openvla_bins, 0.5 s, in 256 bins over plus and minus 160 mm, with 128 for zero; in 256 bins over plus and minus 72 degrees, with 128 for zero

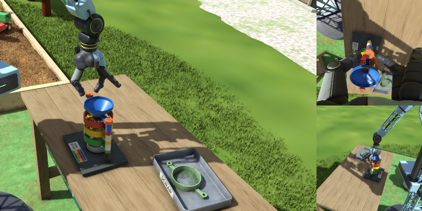R -280 -66 1294, -11 85 52, 78 -25 57, 41, tips 0 -34 175, 30 120 161, 0 31 178, -30 119 162. Base. Camera 1652, 12 -85 -52

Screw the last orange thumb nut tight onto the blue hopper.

111 79 82 128 128 128 104 128 121 128 128 129 127 128 134 128 128 128 128 128 128 128
